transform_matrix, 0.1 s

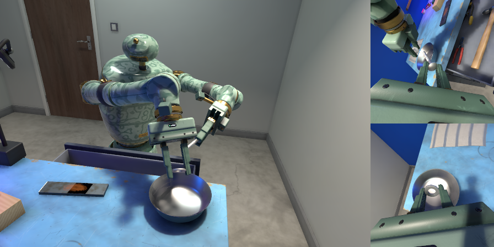R 855 -254 991, 61 -19 -77, -37 -93 -7, 32. L 766 -113 991, 29 -87 -39, -44 24 -87, 20. Camera 1178 -502 1313, -70 56 -43, 60 80 5
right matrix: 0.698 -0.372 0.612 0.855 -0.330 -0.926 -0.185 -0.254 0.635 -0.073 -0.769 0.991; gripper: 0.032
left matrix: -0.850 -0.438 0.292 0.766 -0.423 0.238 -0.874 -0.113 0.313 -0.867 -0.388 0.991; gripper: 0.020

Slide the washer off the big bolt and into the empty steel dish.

right matrix: 0.697 -0.373 0.612 0.855 -0.329 -0.925 -0.188 -0.254 0.637 -0.070 -0.768 0.991; gripper: 0.022
left matrix: -0.850 -0.438 0.293 0.766 -0.423 0.238 -0.874 -0.113 0.313 -0.867 -0.387 0.991; gripper: 0.000
